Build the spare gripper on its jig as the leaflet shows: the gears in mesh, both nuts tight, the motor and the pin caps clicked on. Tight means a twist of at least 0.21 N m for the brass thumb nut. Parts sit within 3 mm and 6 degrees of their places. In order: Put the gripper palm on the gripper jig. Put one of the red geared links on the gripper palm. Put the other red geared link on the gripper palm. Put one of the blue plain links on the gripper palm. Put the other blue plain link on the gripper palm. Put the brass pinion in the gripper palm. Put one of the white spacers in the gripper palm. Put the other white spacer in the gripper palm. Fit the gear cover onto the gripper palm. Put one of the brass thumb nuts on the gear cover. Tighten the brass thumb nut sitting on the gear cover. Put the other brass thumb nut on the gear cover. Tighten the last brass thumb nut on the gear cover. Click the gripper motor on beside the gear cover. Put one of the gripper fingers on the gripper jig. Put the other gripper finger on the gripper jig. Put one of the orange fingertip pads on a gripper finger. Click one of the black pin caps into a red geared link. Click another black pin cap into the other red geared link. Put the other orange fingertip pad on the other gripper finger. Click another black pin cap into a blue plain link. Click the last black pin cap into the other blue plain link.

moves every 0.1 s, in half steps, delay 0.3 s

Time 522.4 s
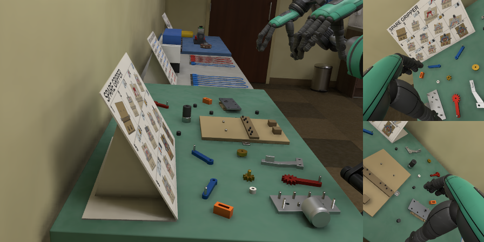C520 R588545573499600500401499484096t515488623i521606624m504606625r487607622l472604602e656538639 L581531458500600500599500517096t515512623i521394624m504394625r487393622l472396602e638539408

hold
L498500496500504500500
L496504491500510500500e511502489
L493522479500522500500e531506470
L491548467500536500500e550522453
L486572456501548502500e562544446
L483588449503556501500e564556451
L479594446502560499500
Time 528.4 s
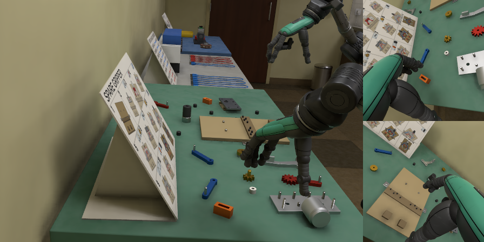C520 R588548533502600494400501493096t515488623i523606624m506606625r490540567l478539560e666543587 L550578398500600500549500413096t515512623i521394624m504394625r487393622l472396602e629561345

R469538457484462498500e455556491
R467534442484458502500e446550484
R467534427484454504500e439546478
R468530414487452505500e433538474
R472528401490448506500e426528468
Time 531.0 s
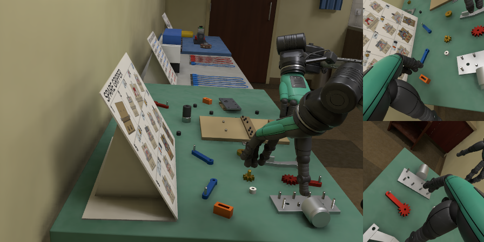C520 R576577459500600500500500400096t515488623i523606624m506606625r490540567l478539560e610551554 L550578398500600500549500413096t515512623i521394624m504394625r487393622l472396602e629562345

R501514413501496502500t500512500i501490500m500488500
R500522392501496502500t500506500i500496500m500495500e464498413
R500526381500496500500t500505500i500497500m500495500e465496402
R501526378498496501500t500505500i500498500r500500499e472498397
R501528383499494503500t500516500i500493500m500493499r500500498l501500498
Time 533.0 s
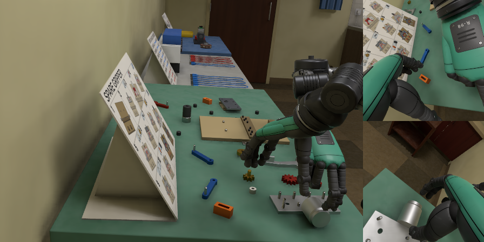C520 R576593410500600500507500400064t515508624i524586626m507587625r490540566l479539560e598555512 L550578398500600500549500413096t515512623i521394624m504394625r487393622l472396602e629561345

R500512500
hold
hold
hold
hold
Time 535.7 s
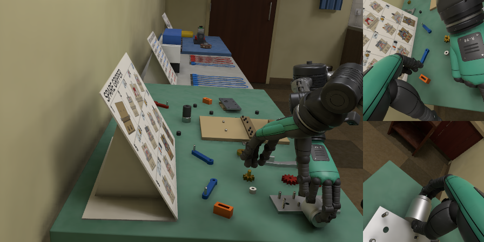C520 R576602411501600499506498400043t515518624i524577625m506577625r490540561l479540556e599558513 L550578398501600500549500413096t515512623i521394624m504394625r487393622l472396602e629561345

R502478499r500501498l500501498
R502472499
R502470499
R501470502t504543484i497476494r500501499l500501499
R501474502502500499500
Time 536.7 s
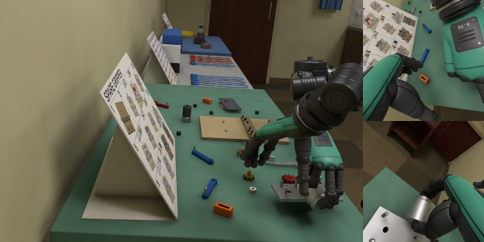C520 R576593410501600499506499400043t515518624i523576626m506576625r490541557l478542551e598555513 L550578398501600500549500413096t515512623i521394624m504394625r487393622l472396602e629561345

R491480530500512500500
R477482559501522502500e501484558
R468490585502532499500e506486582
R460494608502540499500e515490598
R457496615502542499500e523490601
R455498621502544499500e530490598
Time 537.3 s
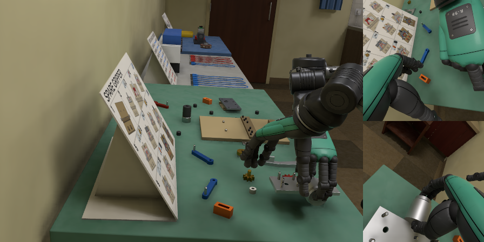C520 R573591417501600499498499400043t515518624i523576626m506576625r490542556l478542551e598554519 L550578398501600500549500413096t515512623i521394624m504394625r487393622l472396602e629562345

R455498621502546499500e536492591
R455494621502546499500e539492583
R457496620502544499500e542492575
R455498621504544498500e543492567
R454496619504544498500e545490561
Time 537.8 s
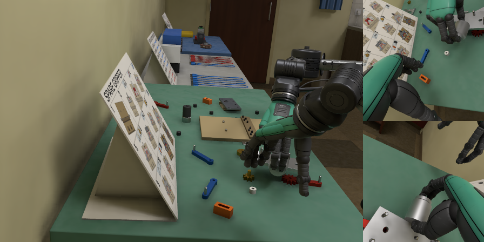C520 R562591447501600498460499408043t515518624i523576626m506576625r490542556l478542551e605552545 L550578398501600500549500413096t515512623i521394624m504394625r487393622l472396602e629561345

R454496619502546499500e541492552
R454496619502546499500e542494548
R455496621502544499500e539494540
R457496620502544499500e535494533
R455496621504546498500e530496526
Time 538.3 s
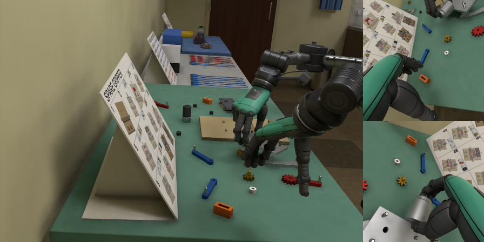C520 R550591478501600499427500432043t515518624i523576626m506576625r490542556l478542551e617550563 L550578398501600500549500413096t515512623i521394624m504394625r487393622l472396602e629561345

R456496618504546498500e526496522
R458498617502544499500e520496516
R458498613502542499500e516496513
R463500598502536499500e507498506
R470504580502530499500e503500503
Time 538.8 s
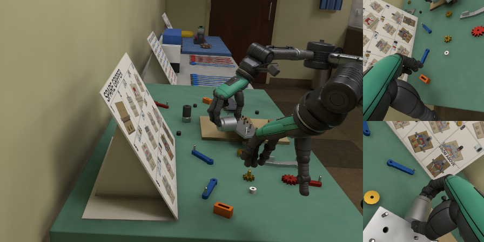C520 R538591510502600499405501467043t515518624i523576626m506576625r490542556l478542551e626549572 L550578398500600500549500413096t515512623i521394624m504394625r487393622l472396602e629561345

R480510552503522501500
R490514528503514501500
R496512510502506499500
R499502503
R502498499
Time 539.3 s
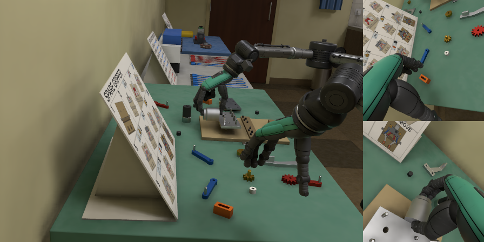C520 R529593534502600499400502498043t515518624i523576626m506576625r490542556l478542551e628549574 L550578398501600500549500413096t515512623i521394624m504394625r487393622l472396602e629562345

hold
hold
hold
hold
R501496497t503543484r500501499
hold
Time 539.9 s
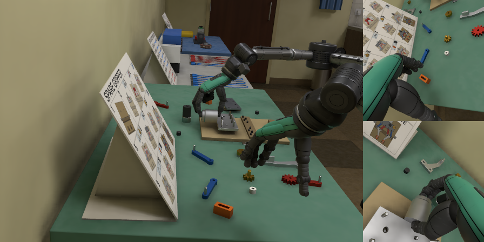C520 R529595535502600499400502500043t515518624i523576626m506576625r490542556l478542551e628550573 L550578398501600500549500413096t515512623i521394624m504394625r487393622l472396602e629562345

hold
R502496499
hold
R503500503499502498500
R503506507497504499500
R503508507497504499500
R502506506
R501502502
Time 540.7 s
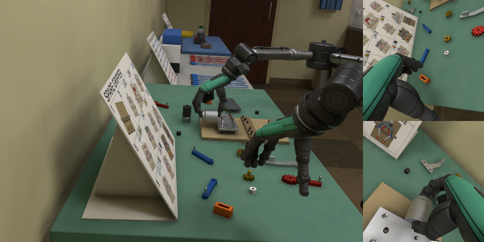C520 R529595535502600499400502501043t514518624i523576626m506576625r490543556l478542551e628550573 L550578398501600500549500413096t515512623i521394624m504394625r487393622l472396602e629562345

R499500498
R498498496
R501498497
R504498498
R504498500
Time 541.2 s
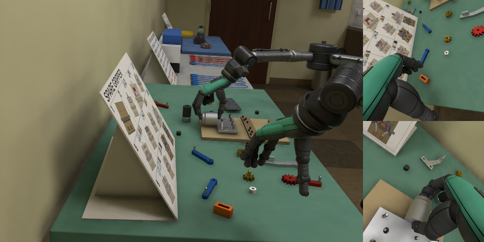C520 R529597536502600498400502502043t514518624i523576626m506576625r490543556l478542551e629550574 L550578398501600500549500413096t515512623i521394624m504394625r487393622l472396602e629562345

hold
R503498501
R501500502
hold
R502500499
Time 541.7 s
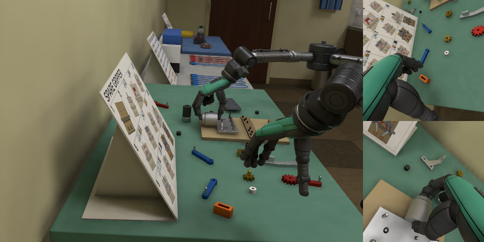C520 R529598536502600498400502502043t514518624i523576626m506577625r490543556l478542551e629551574 L550578398501600500549500413096t515512623i521394624m504394625r487393622l472396602e629562345

R501502497
hold
R502500499
R502500499
hold
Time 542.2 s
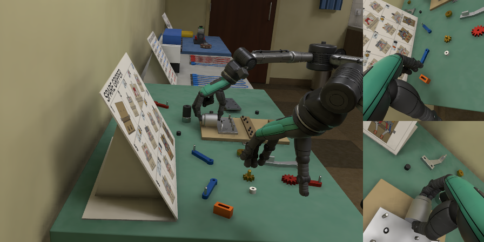C520 R529599536502600498400502502043t514518624i523576625m506576625r490543556l478542551e629551574 L550578398501600500549500413096t515512623i521394624m504394625r487393622l472396602e629562345

hold
R502502499t502523495i500488498m500488497
Rt500499500i500499500m500499500
Ri500501500m500501500
Rt500499500i499502500m500501500
Rt500499500i500502500m500502500
Rt500498500i500502500m500502500
Rt501492500i500508500m500508500r500499504l500499502
Rt501493500i500507500m500508500r500499503l501498505
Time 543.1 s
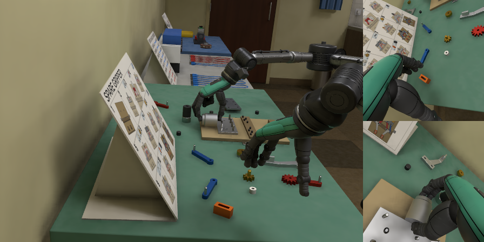C520 R529599536502600498400502502049t514515625i523579626m506579625r490543556l478542551e629551574 L550578398501600500549500413096t515512623i521394624m504394625r487393622l472396602e629562345

Rt501496500i501504500m500505500r500498507l500499504
Rt501500500i501499500m500499500r500499504
Ri501497500m500497500l500500502
Rt500501500i500498500r500500502
R500498500t500501500r500500502
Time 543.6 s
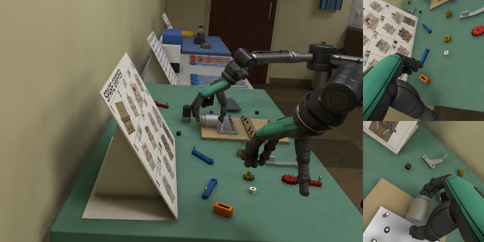C520 R529599536503600498400503502063t515508625i523586626m506587625r490541561l478540555e628551574 L550578398501600500549500413096t515512623i521394624m504394625r487393622l472396602e629562345

Rr500500502l500500502
Rr500500502
R500498500
Rl501500501
hold
R502498499l501499501
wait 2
R500498500
hold
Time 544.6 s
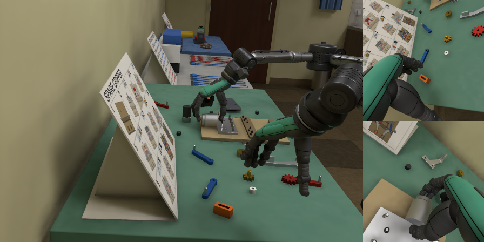C520 R529599536503600498400503502059t515510625i524584626m506584625r490541566l479539559e628551574 L550578398501600500549500413096t515512623i521394624m504394625r487393622l472396602e629562345

R500498500
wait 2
R500496500
R500494500
R500482500
R502464499
R511452485500492500500
R527454456498480501500
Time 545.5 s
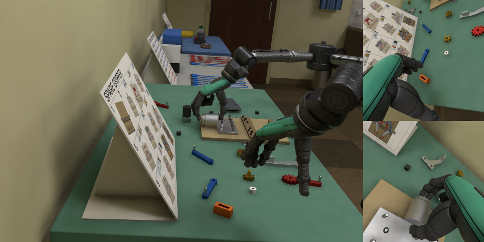C520 R529598536503600498400503502059t515510625i524584626m506584625r490541566l479539560e628551574 L550578398501600500549500413096t515512623i521394624m504394625r487393622l472396602e629562345

R547468426498466501500
R561484403500456500500e512492508
R570494388500452500500e506494504
R572498383498450501500e497498497
R572502383498450501500
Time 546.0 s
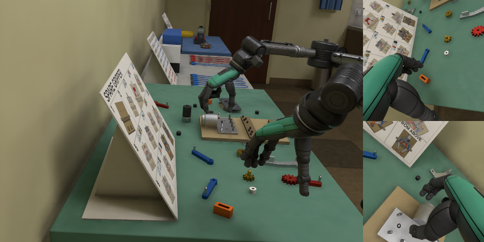C520 R536588525502600498401502485059t515510625i524584626m506584625r490541566l479539560e630549575 L550578398501600500549500413096t515512623i521394624m504394625r487393622l472396602e629562345

R571500386498450501500
R573500385498450501500
R571500386498450501500
R572500383499448498500e461500469
R571498384500450500500e455496460
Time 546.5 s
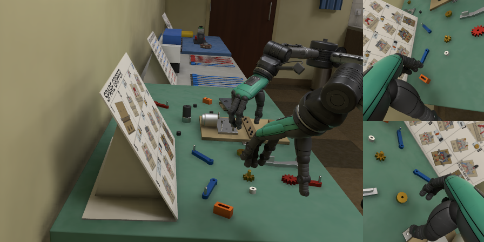C520 R555588495501600499417500444059t515510625i524584626m506584625r490541566l479539560e628549574 L550578398501600500549500413096t515512623i521394624m504394625r487393622l472396602e629561345

R570500386498450501500e452500453
R570506388498452501500e449506445
R564514399498456501500e453510444
R552526417500460500500
R534536447499470498500
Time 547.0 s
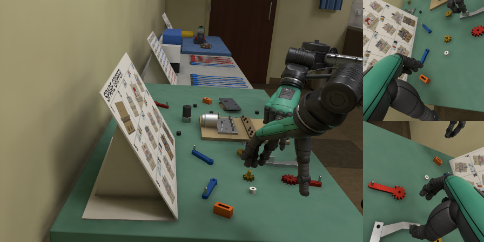C520 R573588465501600499451500413059t515510625i524584626m506584625r490541566l479539560e618549564 L550578398501600500549500413096t515512623i521394624m504394625r487393622l472396602e629561345

R518542475497480499500
R506532493498490501500
R500516500
hold
R500500500
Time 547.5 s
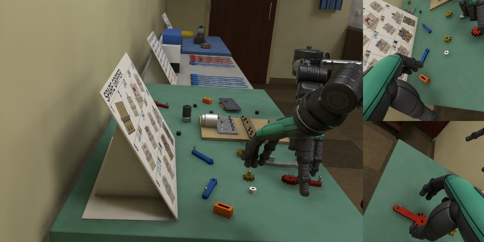C520 R583596449501600499477499403059t515510625i524584626m506584625r490541566l479539560e609553553 L550578398500600500549500413096t515512623i521394624m504394625r487393622l472396602e629562345

hold
Rt500505500i500495500m500494500
Rt500510500i500489500m500489500
Rt500511500i500488500m500488500
Rt500511500i500489500m500489500
Rt500503500m500495500
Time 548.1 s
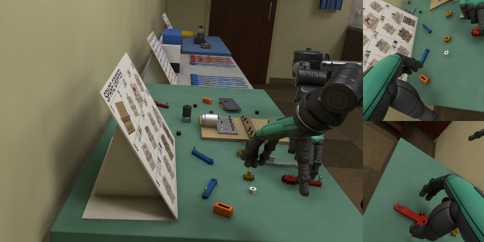C520 R583597449501600499478499403054t515512625i524581626m506581625r490541566l479539560e609554553 L550578398501600500549500413096t515512623i521394624m504394625r487393622l472396602e629562345

Rt500503500m500497500
Rt500502499i500497499
Rt500511497i499494498m500494498r500500499l500500498
Rt500502500i500499500m500499500r500500501l500501500
Rt500507499i500497500m500497499r500500499l500500499
Rt500497501i501503501m500502501r500500501l500500501
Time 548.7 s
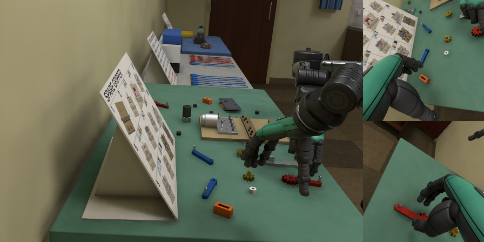C520 R583597449501600499478499403029t515523625i524567626m506568625r490541566l479539560e609554553 L550578398501600500549500413096t515512623i521394624m504394625r487393622l472396602e629562345

hold
Rm500502501
hold
R501506502
R502518504
R502528504
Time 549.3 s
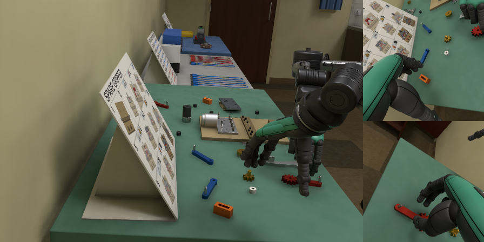C520 R583597449501600499478499403025t515527624i524567625m506567625r490540566l478539560e609554553 L550578398501600500549500413096t515512623i521394624m504394625r487393622l472396602e629562345

R502534504498502501500
R501534502
R503526501
R500514500
R500506500
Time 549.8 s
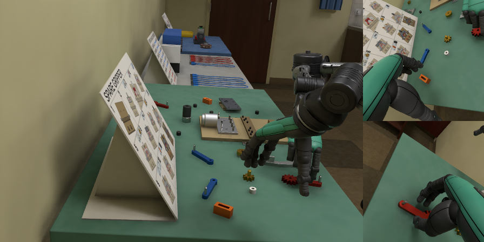C520 R583604450501600498477499403026t515526624i524567625m506567626r490540566l478539560e610557554 L550578398501600500549500413096t515512623i521394624m504394625r487393622l472396602e629562345

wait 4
R501502502
Rt500499501m501501500
hold
R500502500t499499501
hold
Rt500503500i500497500m499497500
Rt500506500i500495500m499494500
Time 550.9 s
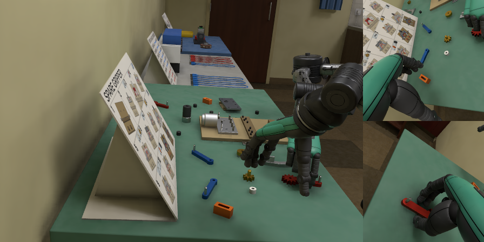C520 R583606450500600498477498403026t515527625i524567625m507568625r490540566l478539560e611559555 L550578398500600500549500413096t515512623i521394624m504394625r487393622l472396602e629562345

Ri500495500
Rt500507500i500494500m500494500
Rt500508499i500494500m500495500
Rt500509499i500494500m500494500
Rt500509499i499494500m500494500
Rt500506498i499498499m500499499
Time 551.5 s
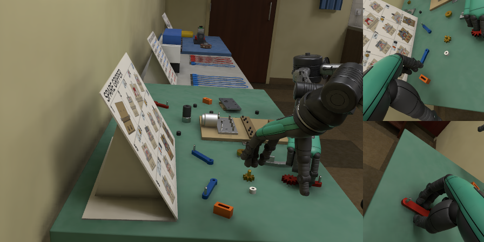C520 R583606450500600499477499403017t515529625i524561626m506562626r490540566l478539560e611559554 L550578398500600500549500413096t515512623i521394624m504394625r487393622l472396602e629562345

Rt501511496i499496498m500497497r500500498l501500499
Rt501516494i499495497m500495496r500500497l501500497
Rt501516495i499494498m500494497
Rr500500497l501500497
Ri498493498r500500497
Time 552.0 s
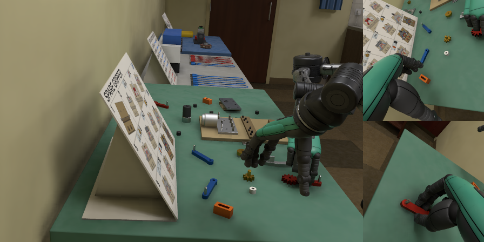C520 R583606450500600499477499403011t515532625i524557626m506558625r490540566l479539559e611559554 L550578398500600500549500413096t515512623i521394624m504394625r487393622l472396602e629562345

Rl500500498
Rr500500497l500500498
hold
Rr500501497l500501498
hold
R500502500
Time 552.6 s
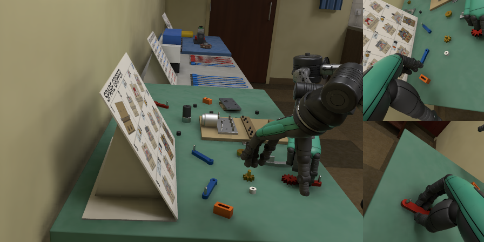C520 R583606450500600498477499403009t515533625i524557626m507558625r490540560l479539554e611559554 L550578398500600500549500413096t515512623i521394624m504394625r487393622l472396602e629562345

R500498500r500501498l500501498
R500490500
R500478500
R500466500t502514496r499501499l500501499e498480501
R500456500e497474499
R500448500
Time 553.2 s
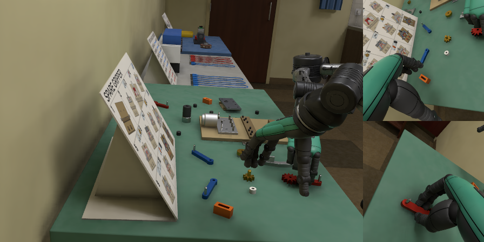C520 R583605450501600498477499403009t515534625i524557626m507558625r490542556l478541551e611558554 L550578398501600500549500413096t515512623i521394624m504394625r487393622l472396602e629562345

R500450500
R500454500
R500464500
R500472500
R500484500
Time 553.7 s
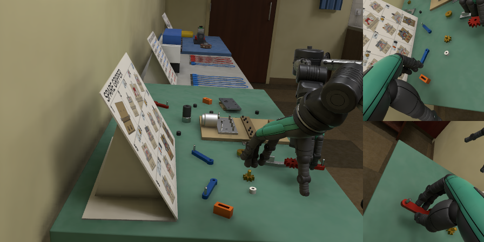C520 R583593450500600498477498403009t515534625i524558626m507558625r490542556l478542550e610553555 L550578398500600500549500413096t515512623i521394624m504394625r487393622l472396602e629561345

hold
hold
hold
B501498500
B504492500
B507482500
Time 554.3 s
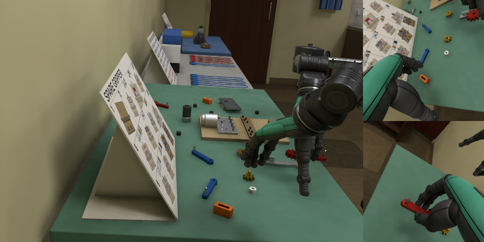C520 R583589450500600498477498403009t515534625i524558626m507558625r490542556l478542550e610551554 L550578398501600500549500413096t515512623i521394624m504394625r487393622l472396602e629562345

R498500505499500498500 B511472500
B514463500
B518455499
B520448499
B523443500
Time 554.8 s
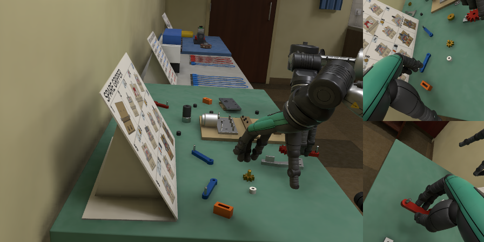C520 R580588458501600499477499403009t515534625i524558626m507558625r490542556l478542550e607551561 L547578406500600500549500413096t515512623i521394624m504394625r487393622l472396602e627562351

B524439500
B525436499
B525434499
B526435499
B525437500
